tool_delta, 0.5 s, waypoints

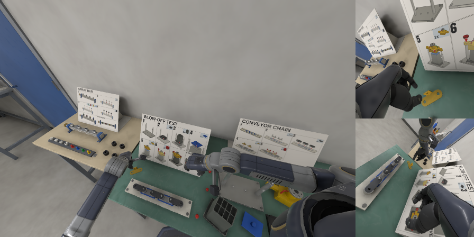R 77 588 255, 4 99 11, -93 0 36, 24, tips 15 20 125, 15 74 126, 6 43 74, -10 40 66, -21 39 59. L -271 666 329, 0 100 0, 37 0 -93, 8, tips 15 -30 124, 16 -63 125, 7 -43 74, -10 -40 66, -22 -39 60. Base. Camera 735, 0 67 74, 100 0 0

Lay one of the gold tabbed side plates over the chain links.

R428477485500514507499t500501500i500499500m500500500r500500500l500500500 L501501510500500501499t500499500i500500500m500500500r500500499l501500500 B500500500
